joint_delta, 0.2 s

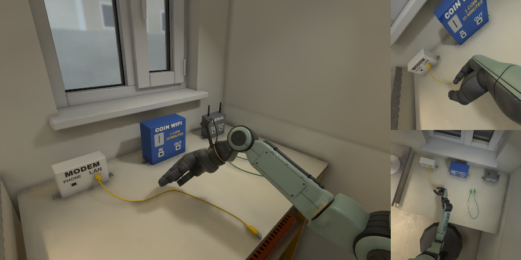R joints -10 -1 111 30 -70 65, 557 246 89, 3 91 -41, 81 -26 -52, 11, tips 20 34 149, 21 77 151, 8 52 90, -13 48 80. Torso joints 643. Base. Camera 102 434 472, 77 -49 -40, -53 -85 3

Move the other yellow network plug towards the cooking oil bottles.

R516482522511496398501t500499500i500500500m500500500r500500500 B500500500
